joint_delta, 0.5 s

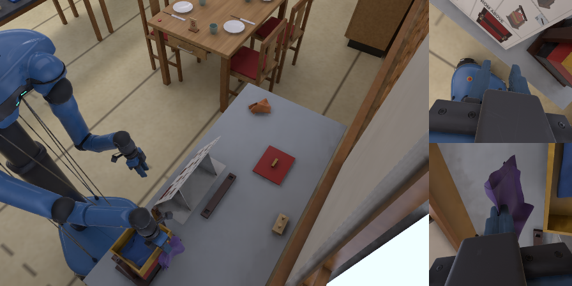R joints -22 47 60 -9 -85 112, 731 9 282, 40 -1 -91, -91 2 -40, 3. L joints 8 -9 138 3 -109 24, 403 251 242, 34 0 -94, 48 -86 17, 31. Torso joints 784. Base. Camera 1086 -197 1531, -31 49 -82, 85 53 0

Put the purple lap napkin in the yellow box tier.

R491455568497476505498 B500500500
